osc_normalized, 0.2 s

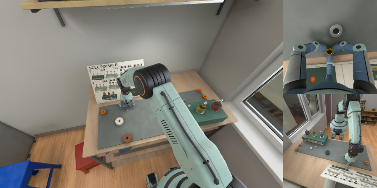R 562 198 810, 0 0 -100, 60 80 0, 17, tips 0 -17 132, 14 8 132, -14 8 132. Base. Camera 48 194 1534, 63 -13 -76, -21 -98 0

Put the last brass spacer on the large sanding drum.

[0.000, 0.000, 0.056, 0.000, 0.000, 0.000, 0.97, 0.000, 0.000, 0.000, 0.000, 0.000, 0.000, 0.000, 0.000, 0.000, 0.000, 0.000, 0.000]
